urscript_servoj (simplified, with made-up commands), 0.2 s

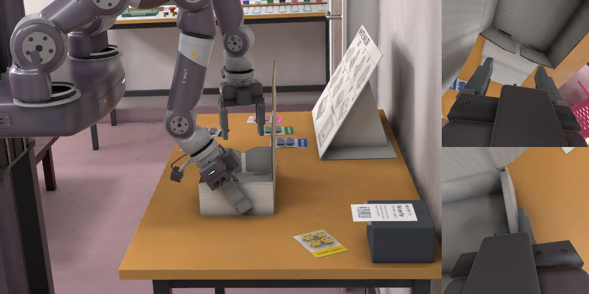R joints -17 57 22 116 13 -48 6, 432 -116 27, 56 0 -83, -1 -100 0, 13. L joints -8 38 19 106 -1 16 -65, 415 137 104, 0 0 -100, -96 -27 0, 77. Torso joints 776. Base. Camera 550 -1542 652, -11 94 -33, 99 9 -5
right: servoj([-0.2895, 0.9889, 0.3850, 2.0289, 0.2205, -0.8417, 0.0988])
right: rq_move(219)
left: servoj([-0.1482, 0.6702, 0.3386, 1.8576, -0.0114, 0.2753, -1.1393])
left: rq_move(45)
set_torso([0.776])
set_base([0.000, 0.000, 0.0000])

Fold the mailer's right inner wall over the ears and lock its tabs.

right: servoj([-0.2922, 1.0173, 0.3982, 2.0084, 0.2234, -0.8898, 0.1025])
right: rq_move(236)
left: servoj([-0.0562, 0.6558, 0.3489, 1.8713, 0.0051, 0.2747, -0.8981])
left: rq_move(29)
set_base([0.000, 0.000, -0.0001])
